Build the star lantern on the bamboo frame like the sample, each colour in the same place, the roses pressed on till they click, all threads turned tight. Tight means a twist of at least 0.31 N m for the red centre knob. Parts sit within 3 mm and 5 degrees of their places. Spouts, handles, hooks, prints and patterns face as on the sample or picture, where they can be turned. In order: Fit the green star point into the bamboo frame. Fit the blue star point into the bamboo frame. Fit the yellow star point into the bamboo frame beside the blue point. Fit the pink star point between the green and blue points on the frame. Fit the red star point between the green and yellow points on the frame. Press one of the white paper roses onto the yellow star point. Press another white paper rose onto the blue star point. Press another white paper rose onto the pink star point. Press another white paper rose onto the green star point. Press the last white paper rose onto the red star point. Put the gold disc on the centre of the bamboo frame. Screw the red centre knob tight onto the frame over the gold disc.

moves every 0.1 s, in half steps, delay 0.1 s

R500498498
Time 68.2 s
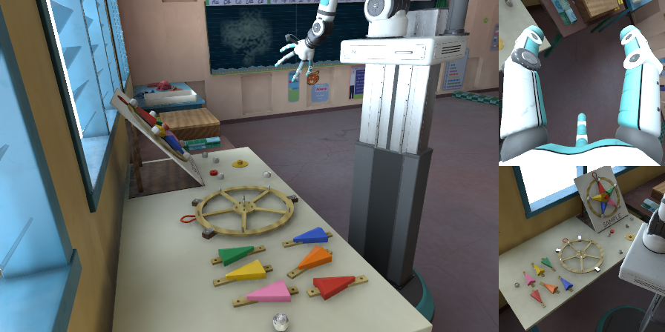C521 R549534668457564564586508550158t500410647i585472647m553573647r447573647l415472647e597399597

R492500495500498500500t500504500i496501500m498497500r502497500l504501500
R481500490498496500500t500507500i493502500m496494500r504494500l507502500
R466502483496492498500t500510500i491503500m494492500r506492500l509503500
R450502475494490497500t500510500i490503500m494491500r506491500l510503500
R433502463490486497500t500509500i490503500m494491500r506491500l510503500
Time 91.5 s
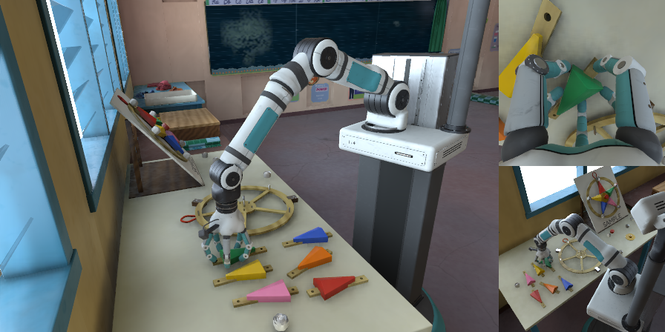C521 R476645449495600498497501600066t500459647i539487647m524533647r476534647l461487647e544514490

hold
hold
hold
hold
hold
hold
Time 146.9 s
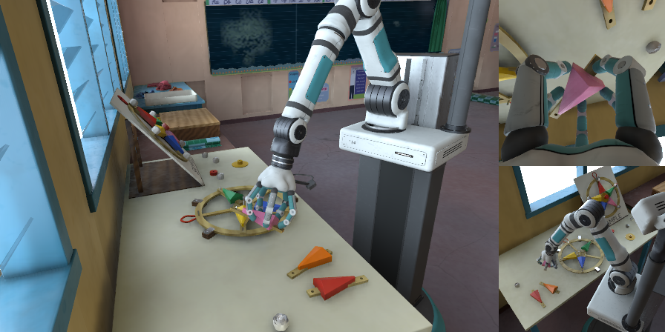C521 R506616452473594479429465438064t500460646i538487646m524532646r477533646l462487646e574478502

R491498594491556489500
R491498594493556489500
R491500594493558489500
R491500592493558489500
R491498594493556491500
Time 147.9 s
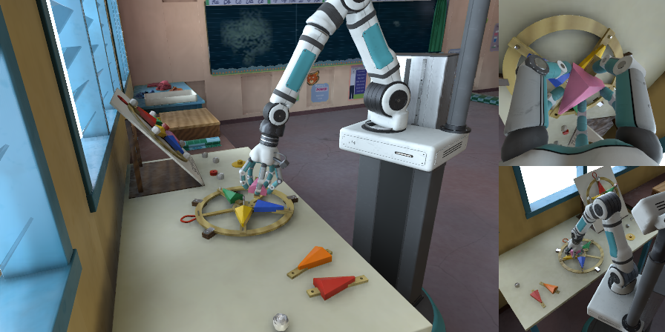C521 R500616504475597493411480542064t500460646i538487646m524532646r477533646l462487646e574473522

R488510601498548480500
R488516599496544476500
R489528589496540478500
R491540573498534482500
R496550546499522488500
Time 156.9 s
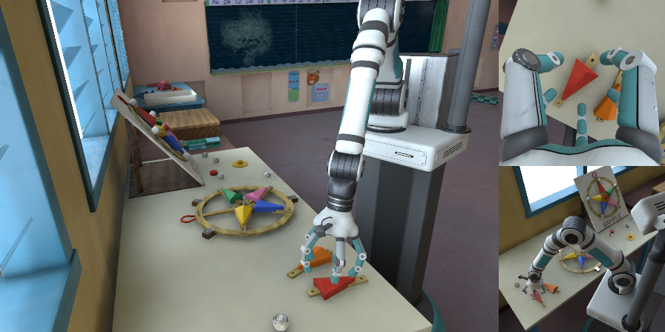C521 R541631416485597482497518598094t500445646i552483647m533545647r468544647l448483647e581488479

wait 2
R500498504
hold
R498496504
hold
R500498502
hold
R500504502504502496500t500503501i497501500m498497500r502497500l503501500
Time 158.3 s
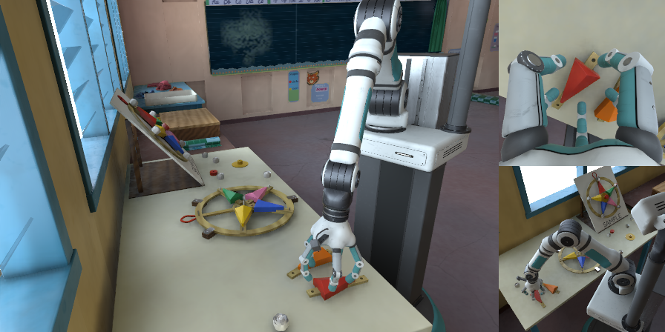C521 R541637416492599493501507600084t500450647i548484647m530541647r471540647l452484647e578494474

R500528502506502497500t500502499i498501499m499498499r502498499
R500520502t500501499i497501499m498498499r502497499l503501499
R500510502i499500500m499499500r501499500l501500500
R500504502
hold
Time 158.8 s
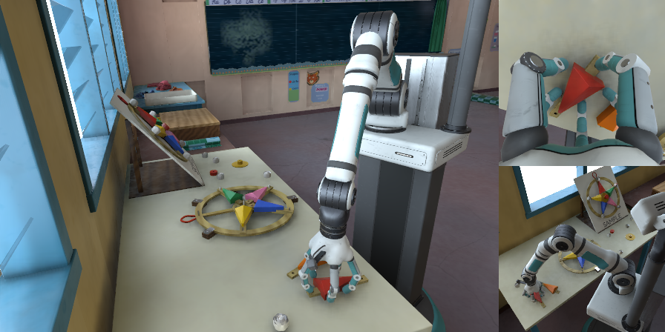C521 R541645416495600499502501600075t500455646i543486646m527537646r474536646l457486646e575501470

Rt500500501
R502498502500500498500
hold
hold
Rt500503500i498501500m499498500r502498500l503501500
Rt500506500i495501500m497496500r503496500l505502500
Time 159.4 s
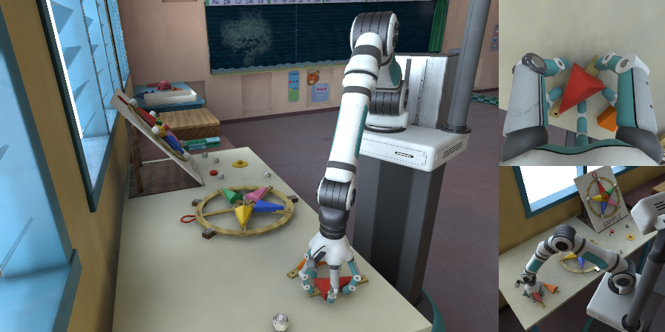C521 R541645416496600499502501600075t500455647i543486647m527537647r474536647l457486647e575501470

R500500502r503496500l505502500
Rt500505500i495501500m497496500r503496500l505502500
Ri496501500m497496500r500499500
Rt500501499i499500500m500499500r501498499l502501499
hold
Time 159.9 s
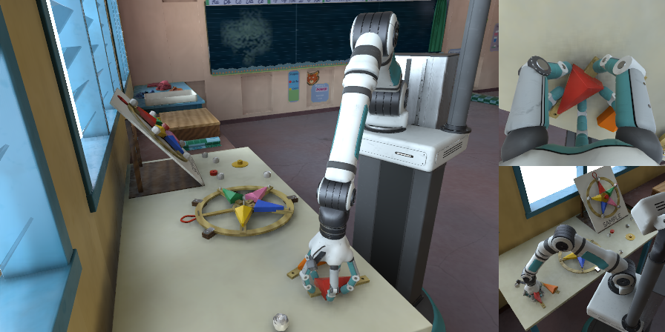C521 R541645415496600499502501600063t500462647i539487646m523532647r476533647l462488647e575501470

hold
hold
Rr500499500
hold
hold
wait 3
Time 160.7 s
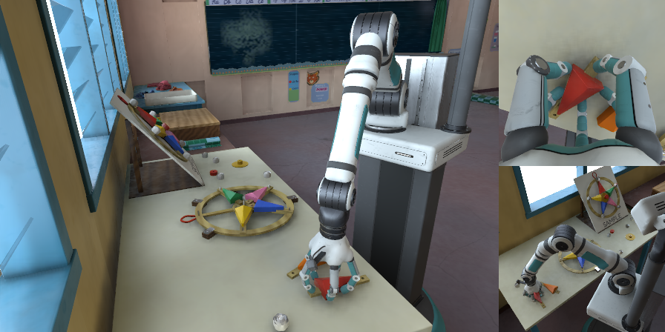C521 R541645415496600499502501600063t500462646i539487646m524532647r477533646l462487646e575501470

hold
R500494504
R500488504
R500482502
R500480502
R502482502
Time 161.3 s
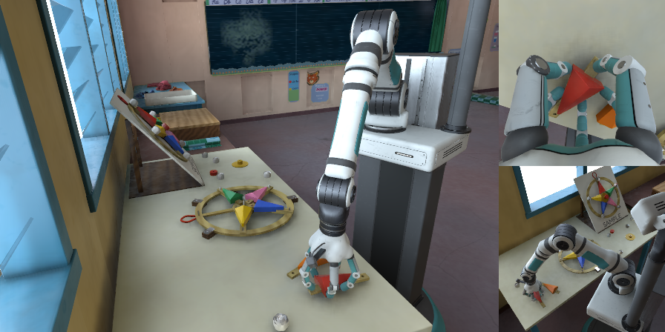C521 R541642416496600499502501600063t500462646i539487646m524532647r477533646l462488646e576499471

R500484502
hold
R500496502
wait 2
R500484502
R500468504
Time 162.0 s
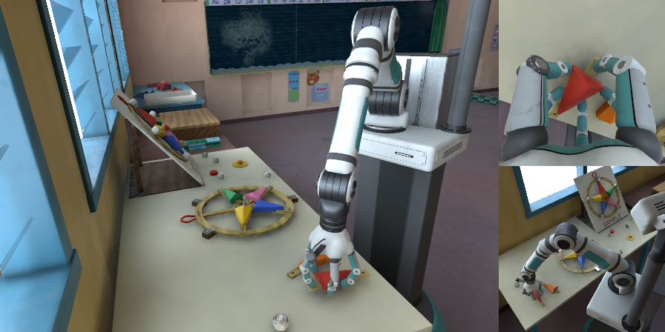C521 R541640416496600499502501600063t500462646i539487646m524532647r477533646l462488646e576498472

R497452508498492502500
R493440513496484504500
R483434528491474507500
R474434544487464513500
R464446559484456519500
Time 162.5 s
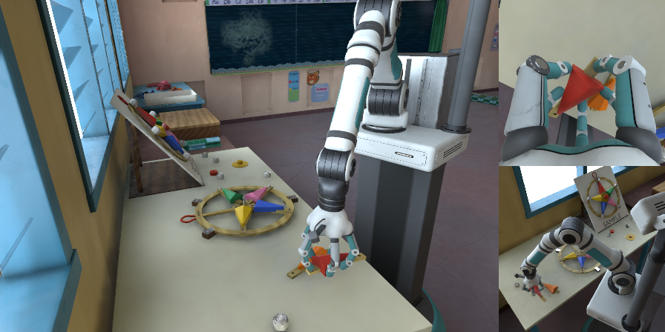C521 R538625420492599492487506599063t500462646i539487646m524532647r477533646l462488646e580485484

R459460568484450525500
R455474572489446527500
R455484572497446528500
R453492570508444523500
R453494568516444520500
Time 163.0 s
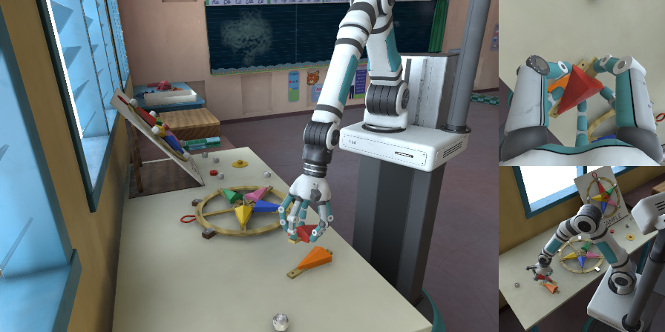C521 R527617436479595476444508582063t500462646i539487646m524532647r477533646l462488646e581477497

R455496566518442518500
R457498566520442518500
R457498566523442516500
R456498564523442516500
R456498562521442516500
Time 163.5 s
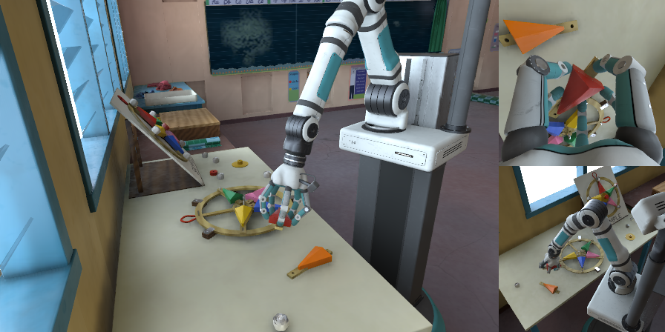C521 R514616454475595480409484539063t500462646i539487646m524532647r477533646l462488646e578475504

R458498562521442514500
R460498564523442514500
R460500564523442514500
R458500562523442514500
R456498562523442514500
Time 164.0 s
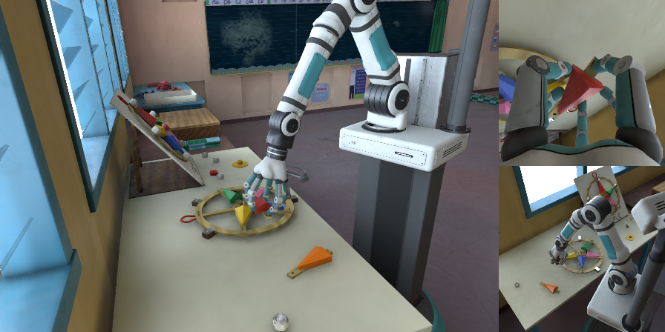C521 R502616471472595484407469481063t500462646i539487646m524532647r477533646l462488646e573475510

R458498564525442514500
R457498566525442512500
R455498568525444509500
R453500568526444503500
R453502568527446493500
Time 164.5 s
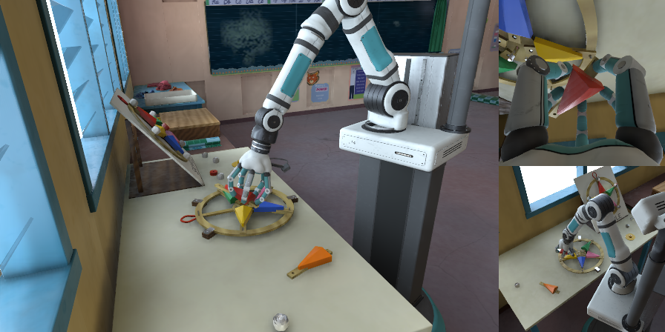C521 R488616490469595489440472425063t500462646i539487646m524532647r477533646l462488646e566477518

R453504568526448482500
R451508568523450472500
R451514566517452468500
R456526562513458469500
R463538553509464475500
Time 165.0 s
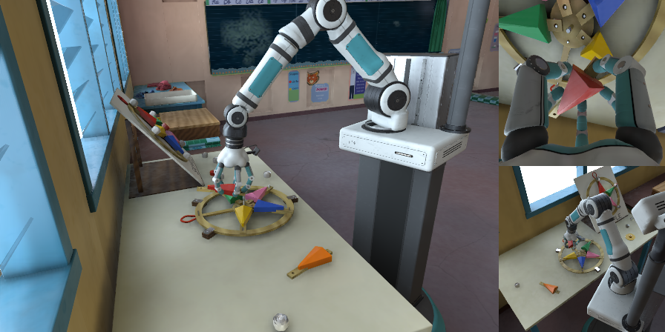C521 R476619507491600498477496403063t500462646i539487646m524532647r477533646l462488646e554486522

R477548534504472484500
R490550517501482494500
R499540506500492500500
R502526502
R502512500
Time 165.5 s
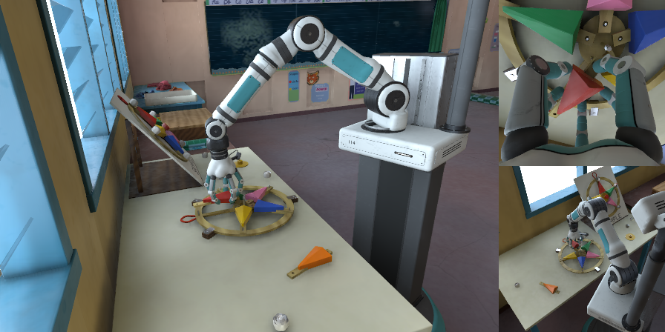C521 R471632516505600501500501400063t500462646i539487646m524532647r477533646l462488646e541500524

hold
hold
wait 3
R502498498
hold
hold
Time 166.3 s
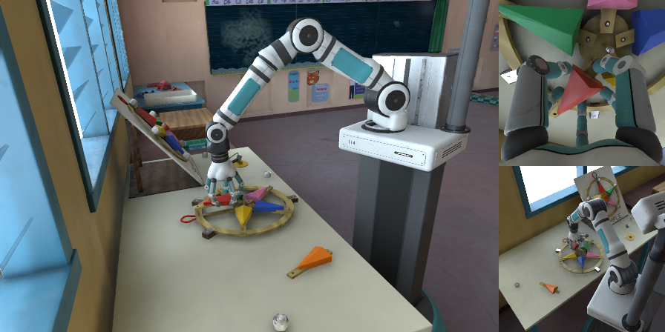C521 R471633515505600501500502400063t500462646i539487646m524532647r477533646l462488646e541500523

hold
R502504502500498500500
R502508502
R502506502500498500500
hold
hold
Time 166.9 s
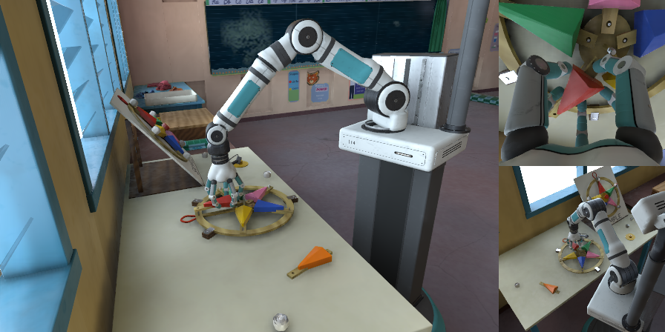C521 R471635516505600502501502400063t500462646i539487646m524532647r477533646l462488646e540501523

R502502500
R502506500
R500506500
R502506500
R504510500
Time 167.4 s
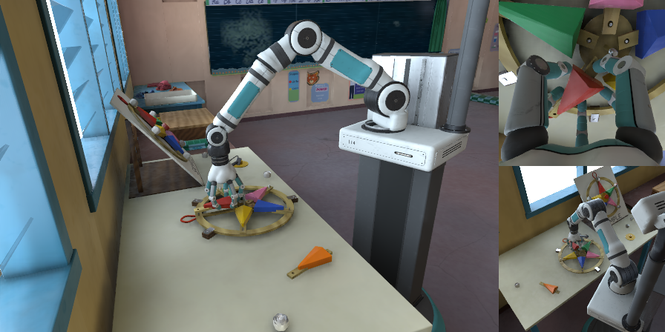C521 R471636516505600502501502400063t500462646i539487646m524532647r477533646l462488646e540502523

R506512501
R504512500
R504510502
R504508502
R504508500
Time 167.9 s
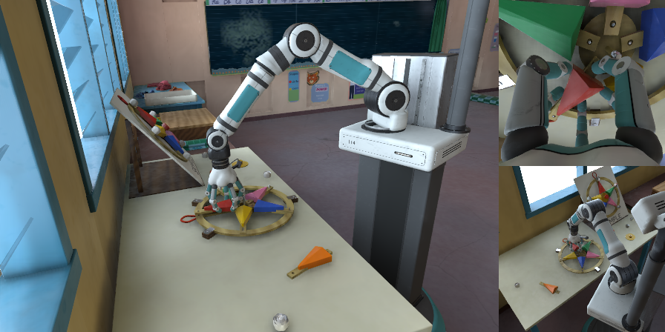C521 R471639516505600502501502400063t500462646i536488646m524532647r477533646l462488646e539503523

R504506500
R504504500
hold
R504502500
hold
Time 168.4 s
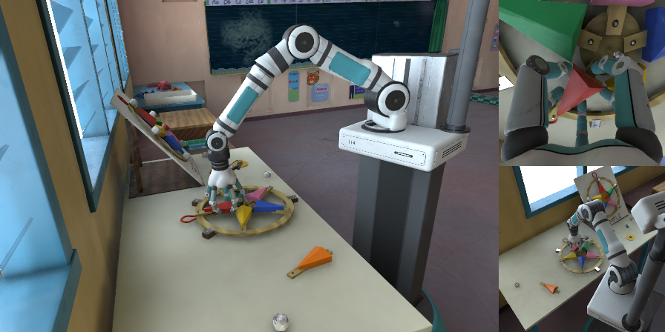C521 R471640516505600502501502400063t500462646i536487646m524532647r477533646l462488646e538504523

hold
R504498500
R500496500t500499500i504500500m500501500l499500500
R498496498t500496501i505499501m501503500r498502500l497499500
R494496497t500494500i506499500m503504500r497504500l495499500
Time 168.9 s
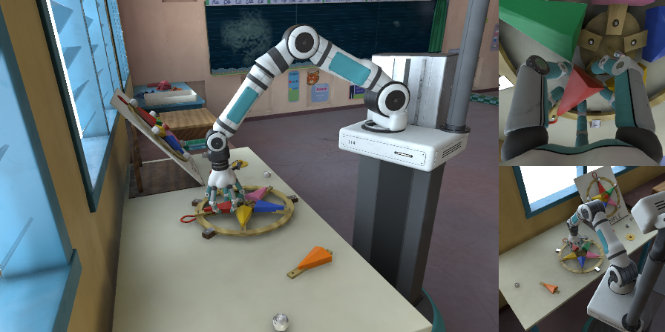C521 R470640516505600502501502400063t500461646i537487646m524532647r477533646l462488646e538505523

R494496497t500494500i505499500m503504500r497504500l495499500
R494492497t500496500
R496482500
R500470500
R504452498
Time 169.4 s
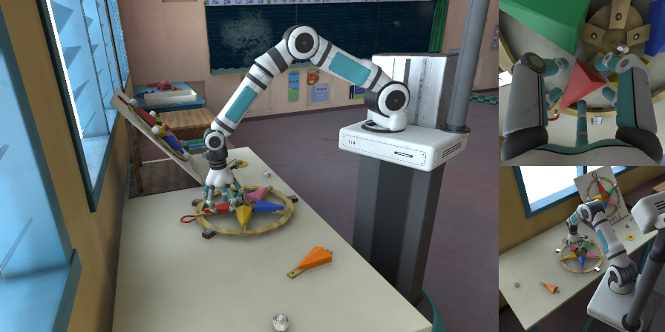C521 R469639515505600502501502400075t500455646i543486646m527537647r474537647l457486646e538504523

R505438490500500502500
R513434465497498510500
R524438438496494522500
R532452417491492535500
R540470401486492541500
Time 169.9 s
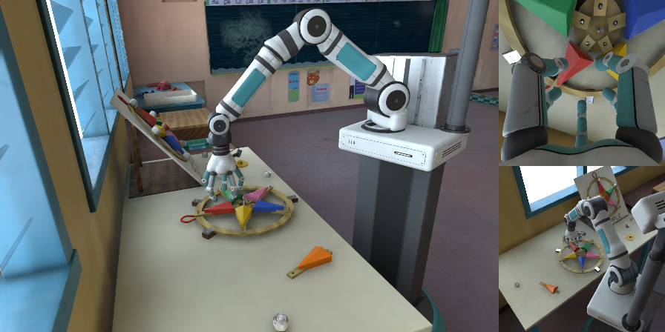C521 R471623507496600500503500400075t500455646i543486646m527537647r474537647l457486646e548492521

R541484393486490537500
R539492389487488529500
R539498387490488515500
R539498387494486503500
R537498385496484498500
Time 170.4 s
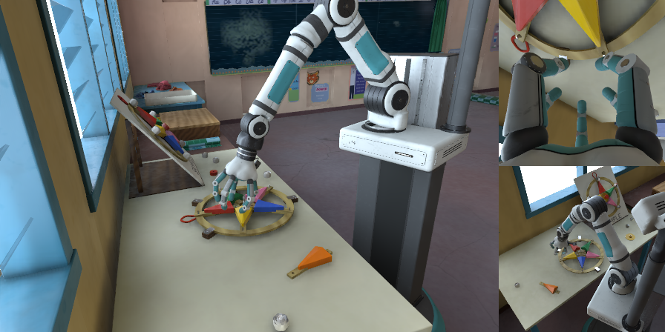C521 R481619477468594487514491401075t500455646i543486646m527537647r474537647l457486646e562482511

R537498385496484498500
R537498385496484500500
R539500385496486500500
R539500385496486498500
R537498385494484497500
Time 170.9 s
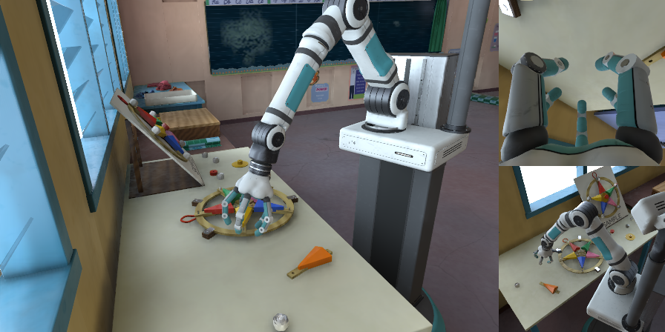C521 R491619444471594480528489405075t500455646i543486646m527537647r474537647l457486646e565485498

R537498385494484499500
R537500385496486498500
R537502385501488494500
R537508389505488490500
R532518401507490489500
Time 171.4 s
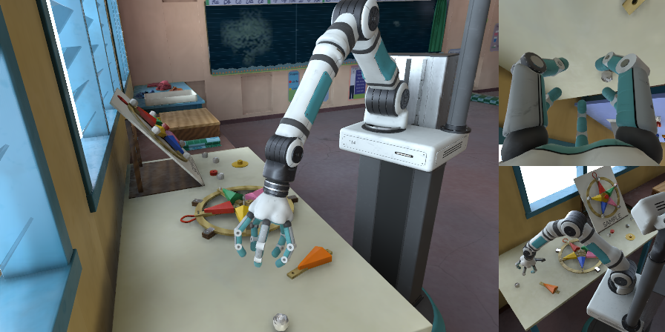C521 R503620408478595476541486410075t500455646i543486646m527537647r474537647l457486646e568496480

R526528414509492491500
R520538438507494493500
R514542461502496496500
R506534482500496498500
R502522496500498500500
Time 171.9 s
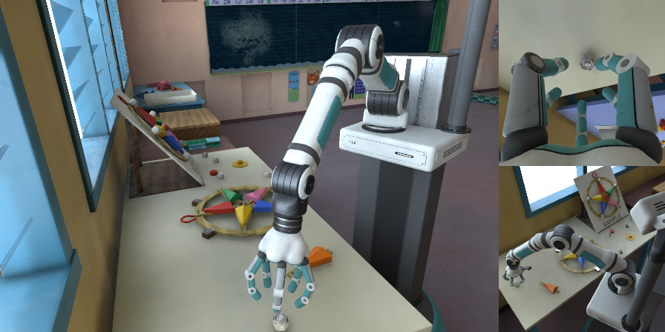C521 R509629390486597481546489412075t500455646i543486646m527537647r474537647l457486646e567509469

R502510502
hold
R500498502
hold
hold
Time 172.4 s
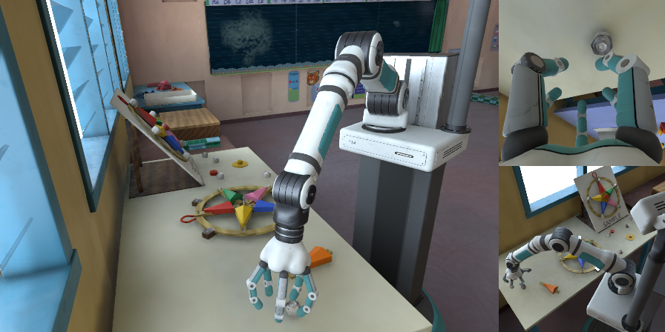C521 R509632389486597481546490412075t500455646i543486646m527537647r474537647l457486646e566511468

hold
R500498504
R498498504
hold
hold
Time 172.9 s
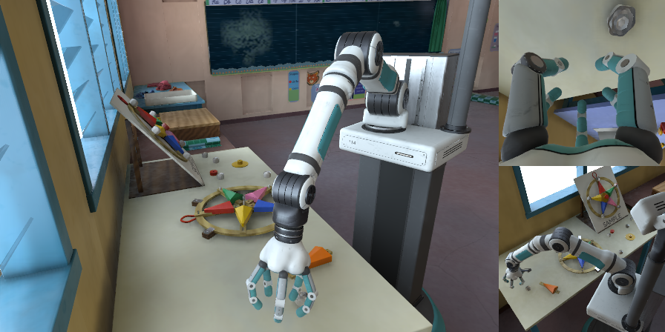C521 R509632389486597481546489412075t500455646i543486646m527537647r474537647l457486646e566511468

hold
R503484506
R507470511
R518460522498496502500
R532462539495494506500
R547476557498492504500
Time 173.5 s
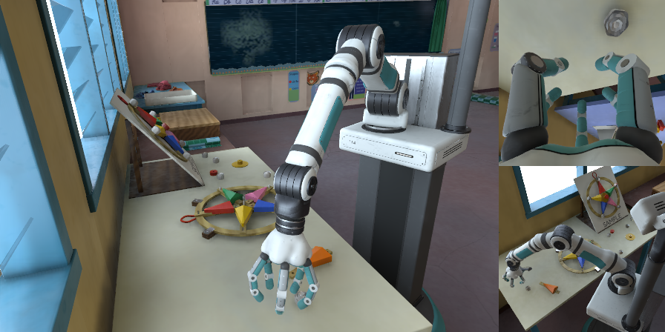C521 R511627391486597480548489413075t500455646i543486646m527537647r474537647l457486646e568506471

R554496566502488502500
R545518555506490499500
R533534537509492495500
R516534522
R507524511502498498500
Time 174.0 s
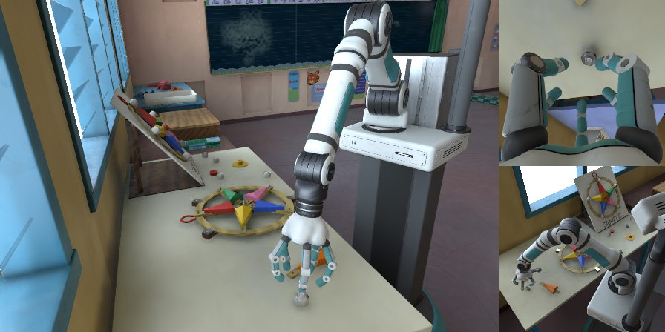C521 R523629405487597481555491417075t500455646i543486646m527537647r474537647l457486646e573496476

R502510504
hold
R500498502
hold
R500500502502500500500t500501500i499500500m499499500r501499500l501500500
R500510504509500495500t500505500i496501500m497496500r503496500l504501500
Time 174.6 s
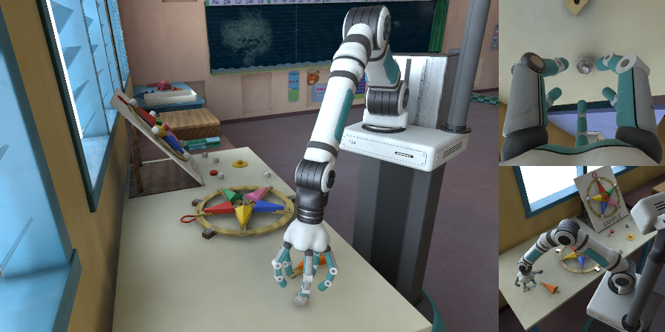C521 R523632406488598482556492417075t500455646i543486646m527537647r474537647l457486646e572497475

R500522504515500489500
R498532502517500488500t500505500i496501500m497496500r503496500l504501500
R500538502517500488500t500505500i496501500m497496500r503496500l504501500
R500538502515500489500t500505500i496501500m497496500r503496500l504501500
R500532502511500493500t500505500i496501500m497496500r503496500l504501500
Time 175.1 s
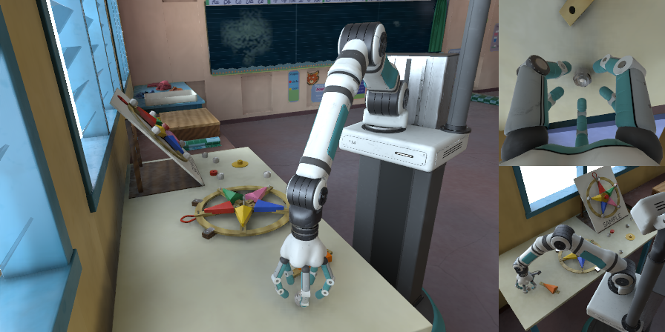C521 R523641406497600497555499417062t500462646i538487646m523532647r477532646l462488646e568506470

R500524504t500505500i496501500m497496500r503496500l504501500
R500514504t500505500i496501500m497496500r503496500l504501500
R500506502500500500500t500504500i496501500m497496500r503496500l504501500
R500502502t500504500i496501500m497496500r503496500l504501500
Rt500504500i496502500m497496500r503496500l504501500
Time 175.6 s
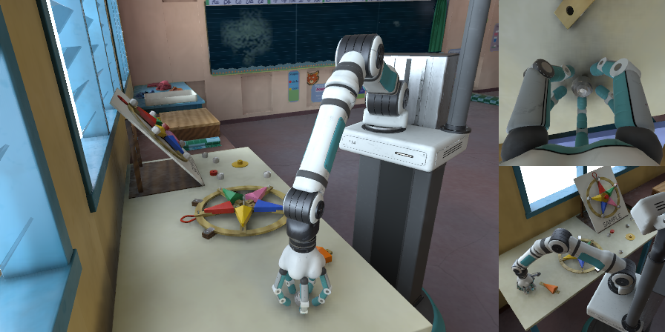C521 R523646406500600501555501417048t500469646i533489646m519526647r482526647l467489646e566513467

Rt500504500m497496500r503496500l504502500
Rt500504500i496502500m497496500r503496500l504502500
Rt500504500i496501500m497496500r503496500l504502500
Rt500504500m497496500r503496500l504501500
Rt500504500i496501500m497496500r503496500l504501500
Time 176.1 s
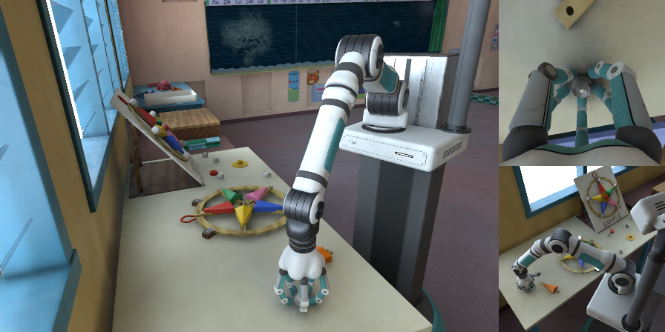C521 R523646407500600501555501417034t500475646i527491646m515520647r486520647l473491646e566513467

Rt500504500i496501500m497496500r503496500l504501500
Rt500504500m497495500r503496500l504501500
R502496502t500499500i496501500m499499499r500499499l504501500
R502486502i496501500r500500499l504501500
R500472502l505501500
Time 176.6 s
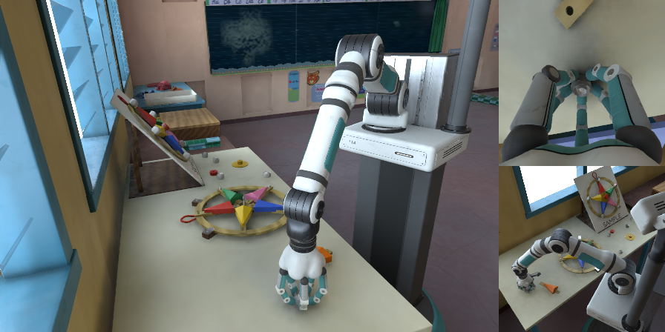C521 R524646407500600501555501417028t500477647i523492646m513517647r487517647l478493647e566513467

R500454504i496502501l500500499
R497440508t500506498i495502497m495494497r504494497l506502497
R490428523493500505500t500511495i488504493m491488493r508489493l513504493
R479426546485500511500t500514493i483505489m488484490r512484490l519506490
R467436571478498518500i484505491
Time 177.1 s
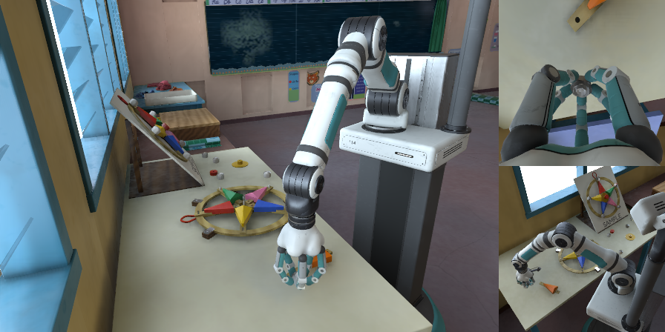C521 R522631410497600497555499417026t500478646i520494646m512516646r488516646l479493646e569503472

R459454590473498526500
R454472600475498526500
R449484606484500525500
R447492607494500518500
R447496605503500508500
